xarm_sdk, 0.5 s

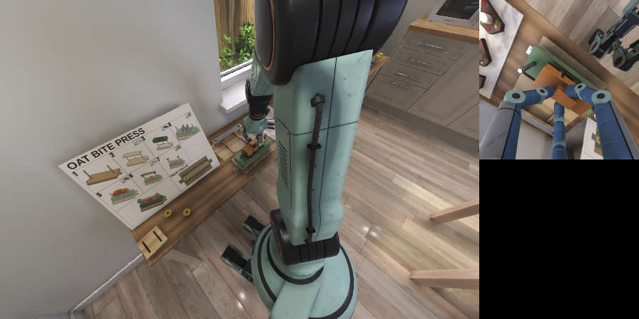R 258 -283 109, 3 -10 -99, 8 99 -10, 21, tips 0 -17 145, 17 10 145, -16 10 145. Base. Camera 27 151 628, 35 -48 -81, -81 -59 0
arm.set_servo_cartesian([258.2, -282.8, 108.9, -174.1, 2.0, 175.6])
arm.set_gripper_position(127)
arm.move_thumb(0.0, -17.5, 144.6)
arm.move_index(16.8, 9.6, 145.2)
arm.move_middle(-16.3, 9.6, 145.5)
base.move(0.0, 0.0, 0.0)

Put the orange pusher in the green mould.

arm.set_servo_cartesian([257.7, -282.3, 97.2, -174.2, 2.3, 176.0])
arm.set_gripper_position(38)
arm.move_thumb(1.0, -14.1, 143.5)
arm.move_index(1.9, 5.6, 138.2)
arm.move_middle(-4.2, 7.5, 140.5)
base.move(-0.1, 0.1, 0.0)
